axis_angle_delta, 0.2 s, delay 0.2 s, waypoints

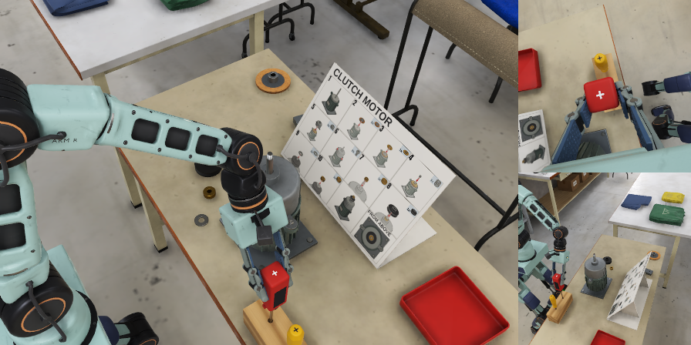R 400 -158 244, 0 -42 -91, -100 -1 0, 41. Base. Camera 141 -516 1130, 33 52 -79, 84 -54 0

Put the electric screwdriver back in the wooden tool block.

position: 0.0 0.1 -4.3; rotation: 0.41 0.41 0.81 0.7; gripper: 2.8
base: 0.0 0.0 0.0
